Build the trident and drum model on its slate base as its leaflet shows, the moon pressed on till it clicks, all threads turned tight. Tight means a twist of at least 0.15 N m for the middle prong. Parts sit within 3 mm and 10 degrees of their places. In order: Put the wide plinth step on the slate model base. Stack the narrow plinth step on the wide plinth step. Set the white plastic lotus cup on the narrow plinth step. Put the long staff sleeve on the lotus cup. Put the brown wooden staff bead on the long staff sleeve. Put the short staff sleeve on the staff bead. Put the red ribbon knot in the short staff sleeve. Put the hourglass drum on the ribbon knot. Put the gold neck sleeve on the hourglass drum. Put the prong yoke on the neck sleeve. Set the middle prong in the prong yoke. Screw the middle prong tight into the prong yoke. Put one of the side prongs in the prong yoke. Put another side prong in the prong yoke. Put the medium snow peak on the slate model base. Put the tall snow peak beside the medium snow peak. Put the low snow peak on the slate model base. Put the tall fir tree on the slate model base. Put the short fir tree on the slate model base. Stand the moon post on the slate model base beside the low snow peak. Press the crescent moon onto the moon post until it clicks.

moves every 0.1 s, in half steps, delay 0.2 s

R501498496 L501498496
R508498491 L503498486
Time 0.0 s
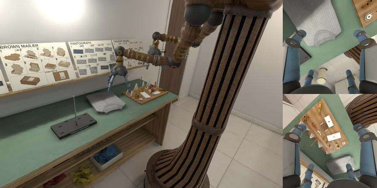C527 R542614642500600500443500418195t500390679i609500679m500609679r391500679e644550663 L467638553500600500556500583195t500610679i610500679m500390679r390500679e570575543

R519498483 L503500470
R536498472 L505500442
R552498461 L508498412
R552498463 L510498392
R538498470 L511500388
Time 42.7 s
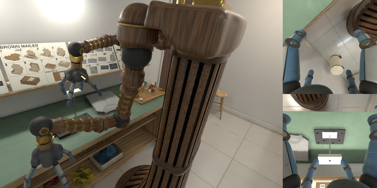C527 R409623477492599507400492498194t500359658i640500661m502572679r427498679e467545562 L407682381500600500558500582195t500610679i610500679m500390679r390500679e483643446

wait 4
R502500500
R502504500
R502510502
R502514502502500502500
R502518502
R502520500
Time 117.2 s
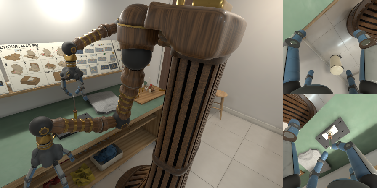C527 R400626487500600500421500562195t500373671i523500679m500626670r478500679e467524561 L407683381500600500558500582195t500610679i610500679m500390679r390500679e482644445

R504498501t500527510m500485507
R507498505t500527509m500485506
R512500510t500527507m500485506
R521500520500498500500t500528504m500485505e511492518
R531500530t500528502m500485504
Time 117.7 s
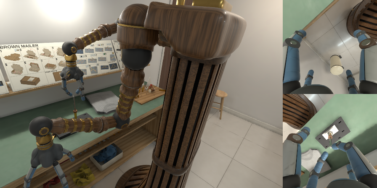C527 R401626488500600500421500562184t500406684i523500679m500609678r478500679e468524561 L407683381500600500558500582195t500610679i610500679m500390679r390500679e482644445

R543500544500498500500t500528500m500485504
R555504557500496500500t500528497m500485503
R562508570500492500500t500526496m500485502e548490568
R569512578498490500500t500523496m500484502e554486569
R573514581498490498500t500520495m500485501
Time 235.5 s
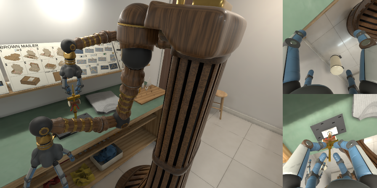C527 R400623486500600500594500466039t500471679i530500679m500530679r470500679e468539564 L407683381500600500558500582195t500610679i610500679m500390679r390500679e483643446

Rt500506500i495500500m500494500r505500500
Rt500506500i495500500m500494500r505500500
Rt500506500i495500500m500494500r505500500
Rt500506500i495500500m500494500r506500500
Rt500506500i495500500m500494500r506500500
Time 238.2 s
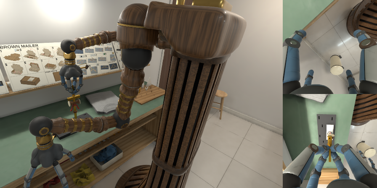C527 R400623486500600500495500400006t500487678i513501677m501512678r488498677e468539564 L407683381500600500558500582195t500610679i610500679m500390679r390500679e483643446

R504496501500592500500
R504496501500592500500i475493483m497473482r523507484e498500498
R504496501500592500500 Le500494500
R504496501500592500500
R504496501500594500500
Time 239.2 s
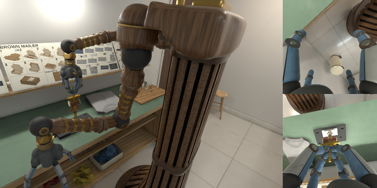C527 R400623486500600500403500525006t500487678i513501677m501513678r488498677e468539564 L407682381500600500558500582195t500610679i610500679m500390679r390500679e483644446

R504496501500594500500
R504496501500594500500e498496498
R504496501500592500500
R504496501500592500500i475491482r523509485
R504496501500592500500e497502495
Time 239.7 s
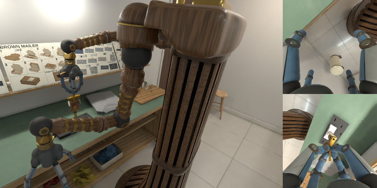C527 R400623486500600500458500591006t500487678i513501677m501512678r488498677e468539564 L407683381500600500558500582195t500610679i610500679m500390679r390500679e483643446

R504496501500592500500
R504496501500578500500
R504496501500542500500e498500498
R504496501500512502500i475490482m495473482r523510485
hold
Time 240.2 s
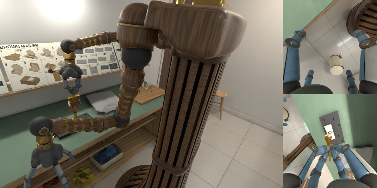C527 R400623486501600500534500594006t500487678i513501677m501512678r488498677e468540564 L407683381500600500558500582195t500610679i610500679m500390679r390500679e483643446

R504496501500500500500
Rt500512493i484496490m497483490r514504491
Rt500502499i497499499m499497499r503501499
Rt500499500i501500500m500501500r499500500
Rt500499500i501500500m500501500r499501500
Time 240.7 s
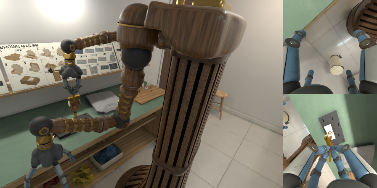C527 R400623486500600500536500593007t500486678i513501678m501513678r488498678e468539564 L407683381500600500558500582195t500610679i610500679m500390679r390500679e483643446

Rt500499499i501499499m499502499r498501499
Rt500498499i502499499m499502499r498501499
Rt500492499i508499499m499509499r491502500
Rt500488500i513498500m499513500r486502501
Rt500491501i510499502m499510501r489502502
Rt500497501i505499502m499505501r494501501
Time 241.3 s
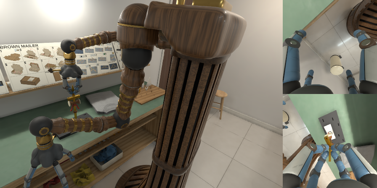C527 R400623486500600500536500593017t500481678i517501677m501517678r483498677e468539564 L407683381500600500558500582195t500610679i610500679m500390679r390500679e483643446

Ri501500501
hold
hold
R504498501500466500500
R504498501500432500500e497502495
R504498501500416502500
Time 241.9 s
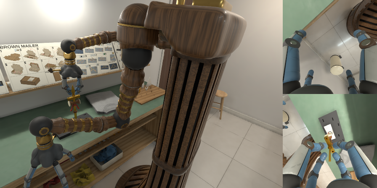C527 R400623486500600500536500593034t500473679i527500679m500526678r473500678e468539564 L407683381500600500558500582195t500610679i610500679m500390679r390500679e483643446

R504498501500412502500e500500500
R504498501500408500500
R502498500500408500500e495500493
R502500500500408500500 Le498500500
R502498500500408500500
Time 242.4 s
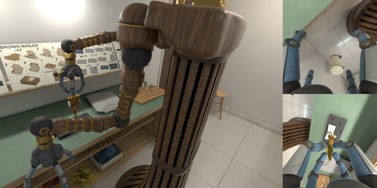C527 R400623486500600500461500592034t500473679i527500679m500527678r473500678e468539564 L407682381500600500558500582195t500610679i610500679m500390679r390500679e483643446

R504498501500408500500
R506500501500408500500e497502495
R504496501500406502500
R502496498500406502500e498498498
R504500501500408500500
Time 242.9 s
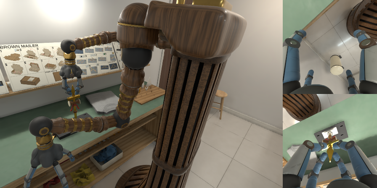C527 R400623486501600500404501529034t500473679i527500679m500527678r473500678e468539564 L407683381500600500558500582195t500610679i610500679m500390679r390500679e482643446

R502498500500408500500e497500495
R504498501500408500500 Le500498498
R504498501502408500500
R504498501502408500500
R504500501500408500500e497506495
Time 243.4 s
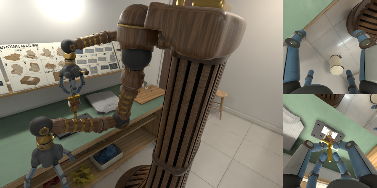C527 R400623486500600500417500444034t500473679i527500679m500527678r473500678e468538564 L407683381500600500558500582195t500610679i610500679m500390679r390500679e482644446

R502498500500408500500
R502498500500408502500e500500500
R504498499500408502500
R504496501500408500500e497500495
R504498501500408500500
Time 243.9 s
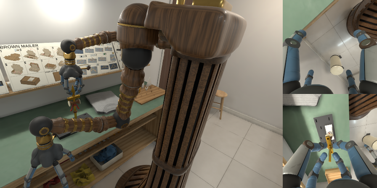C527 R400623486500600500490500400034t500473679i527500679m500527678r473500678e468539564 L407682381500600500558500582195t500610679i610500679m500390679r390500679e483643446

R502498500500406500500e497500495
R504500501500406500500 Le500496500
R504498501500408502500
R504498501500414502500
R504500501500446500500
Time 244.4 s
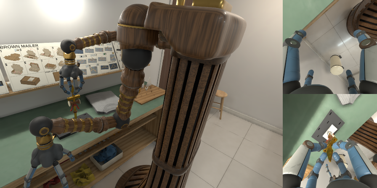C527 R400623486501600500571500430034t500473679i527500679m500527678r473500678e468538564 L407682381500600500558500582195t500610679i610500679m500390679r390500679e483644445

hold
hold
hold
Rt500505500i495500500m500496500r504500500
hold
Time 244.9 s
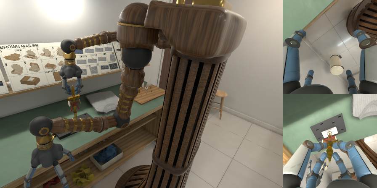C527 R400623486500600500593500464034t500473679i527500679m500527678r473500678e468540564 L407683381500600500558500582195t500610679i610500679m500390679r390500679e483643446

R504498501t500506500i495500500m500496500r504500500
Rt500506500i495500500m500495500r504500500
Rt500505500i495500500r504500500
Rt500506500i495500500m500495500r504500500
Rt500506500i494500500m500495500r505500500
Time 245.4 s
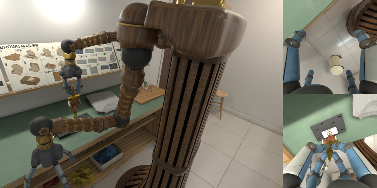C527 R400623486500600500593500464020t500481679i520500679m500521679r478500679e468539564 L407682381500600500558500582195t500610679i610500679m500390679r390500679e483643446

Rt500501499i494500500m500495500r505500500
Ri494500500m500495500r505500500
Ri499500499m500500499r503500500
Rt500511496i488501493m500489494r510500495
Rt500518491i478501485m500479487r520500487
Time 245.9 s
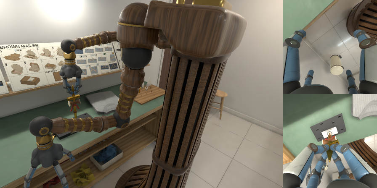C527 R400623486500600500593500464013t500483679i515499681m500516680r483500680e468539564 L407682381500600500558500582195t500610679i610500679m500390679r390500679e483643446

Rt500522487i470501479m501471481r527499481
Ri473501481m503474482
Rt500517490i477502485m503478485r522497485
Rt500518489i475502483m503476484r523496484
Rt500519488i474503482m504475483r524496483
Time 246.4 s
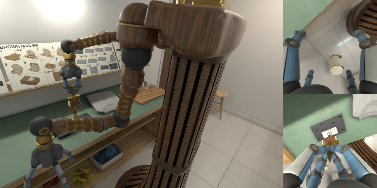C527 R400623487500600500593500464006t500488678i512499678m498513678r486502678e468540564 L407683381500600500558500582195t500610679i610500679m500390679r390500679e483643446

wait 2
R504494499500532500500e497496495
R504494499500566500500
R504496499500584500500m505475483r524495483e497500495
R504496499500590500500 Le500496500
R504496499500592500500
R504496499498592500500i474504482r524494483
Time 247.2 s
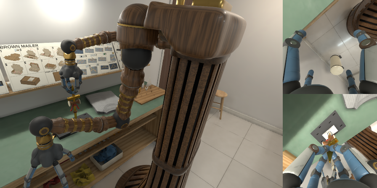C527 R400623487500600500571500430006t500488678i512499678m499513677r486502677e468539564 L407682381500600500558500582195t500610679i610500679m500390679r390500679e482644445

R504496501498594500500e502504502
R504496501500594500500
R504496499500592500500i474505482m505475483r525493483e497500495
R504496501500592500500
R504496501500592500500e497502495
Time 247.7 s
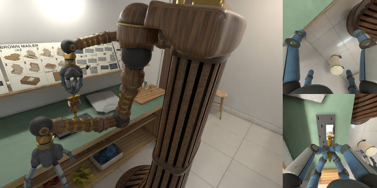C527 R400624486500600500491500400006t500488678i512499678m499513677r486502677e468539564 L407683381500600500558500582195t500610679i610500679m500390679r390500679e483643446

R504496501500594500500i474506482m506475483r525492483
R504496501500594500500e498500498
R504496501500592502500
R504496501500592502500r525491482e500502500
R504496501500592500500
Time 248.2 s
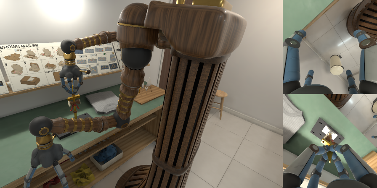C527 R400624486501600500417501444006t500488678i512499678m499513678r486502677e468539564 L407683381500600500558500582195t500610679i610500679m500390679r390500679e483643446

R504496501500592500500e497500495
R504496501500594500500i474506482m507475483r525490482
R504494501500594500500e498500498
R504496503500592500500 Le500492500
R504496501500592502500
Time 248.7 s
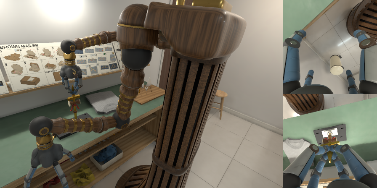C527 R400624486500600500404500528006t500488678i512499678m499513678r486502677e468540564 L407683381500600500558500582195t500610679i610500679m500390679r390500679e482644445

R506496501500592502500i474507482r525489482
R506496503500592500500e500502500
R504496501500594500500
R506496501500594500500e498502498
R506494501500592500500
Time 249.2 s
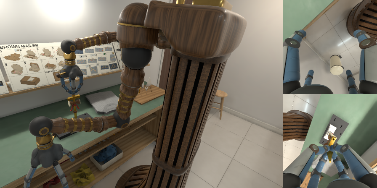C527 R400624486500600500460500592006t500488678i512499678m499513677r487501677e468539564 L407683381500600500558500582195t500610679i610500679m500390679r390500679e483643446

R506496501500586500500t499519488i474508482m508476483r524488482e497500495
R506496501500554500500
hold
hold
Rt499519488i474509482r524487483
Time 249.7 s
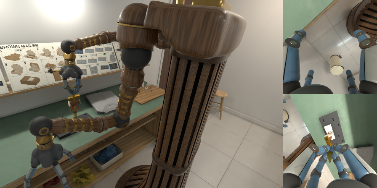C527 R400624486500600500533500594006t500488678i512499678m499513677r486501677e468540564 L407683381500600500558500582195t500610679i610500679m500390679r390500679e483643446

Rt499515491i480507487m504481488r520495487
Rt500505497i493503496m502493496r507496496
Rt500499500i501500500m500501500r499500500
Rt500499500i501500500
Rt500499500i501501500m501502500r498500500
Rt500498499i502501499m501502499r498499499
Rt500494499i506502499m501506500r494499500
Rt500488499i513502500m501511501r488499501
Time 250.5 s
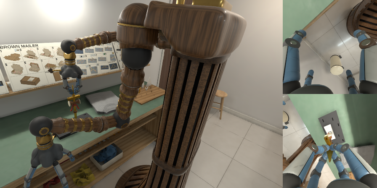C527 R400623486500600500536500593011t500485679i514497679m498515678r484502678e468539564 L407683381500600500558500582195t500610679i610500679m500390679r390500679e483643446

Rt500488499i515503500r490499501
Rt500494500i509501501r495499501
R502498500t500499501i502500501
Rr500500501
hold
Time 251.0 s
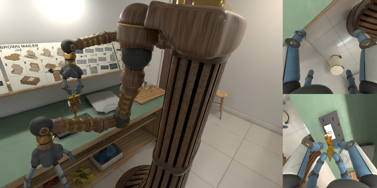C527 R400623486500600500536500593034t500472678i528500678m500526678r474500678e468539564 L407682381500600500558500582195t500610679i610500679m500390679r390500679e483643446

Rt500501500i499500500
hold
R504498501500496500500
R504498501500468500500
R502498500500436500500e497502495
R502498500500418500500 Le498498500
R504496501500410502500
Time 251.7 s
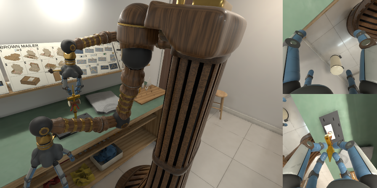C527 R400623486500600500526500597034t500473679i527500679m500527679r474500679e468540564 L407683381500600500558500582195t500610679i610500679m500390679r390500679e483643446

R504498501500408502500
R504502501500408500500e497506495
R502498500500408500500
R502496500500408500500e497500495
R504498501500408500500 Le500492500
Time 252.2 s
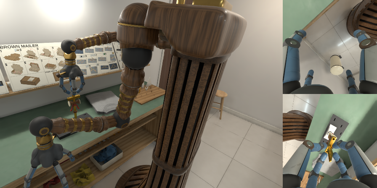C527 R400623486500600500453500588034t500473679i527500679m500527679r474500679e468540564 L407683381500600500558500582195t500610679i610500679m500390679r390500679e482643446

R504498501500408500500
R504498501500408500500
R504500501500408500500e497502495
R502498500500406502500
R504496499500406502500e500500500
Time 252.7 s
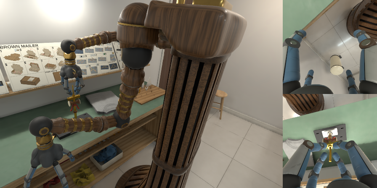C527 R400623486500600500401500511034t500473679i527500679m500527679r474500679e468540564 L407683381500600500558500582195t500610679i610500679m500390679r390500679e483643446

R504498501500408500500
R504498501502408500500e495500493
R504500501500408500500 Le500500500
R502496500500408500500
R502498500500408500500
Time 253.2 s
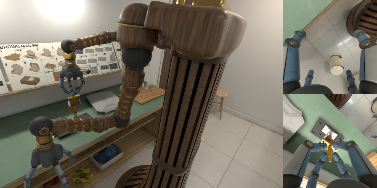C527 R400623486500600500428500430034t500473679i527500679m500527679r474500679e468539564 L407683381500600500558500582195t500610679i610500679m500390679r390500679e482644445

R504500499500408500500e497504495
R504498501500408502500 Le500500498
R504496501500408502500
R504498501500408500500
R504500501502408500500e497502495
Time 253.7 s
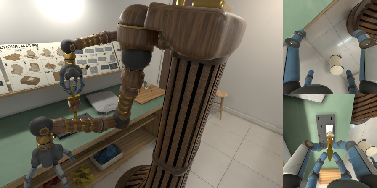C527 R400623486500600500499500400034t500473679i527500679m500527679r474500679e468539564 L407683381500600500558500582195t500610679i610500679m500390679r390500679e482644445

R502498500500406502500 Le498502500
R504498501500406500500
R504498501500414500500
R504500499500448500500
R502496500500482502500
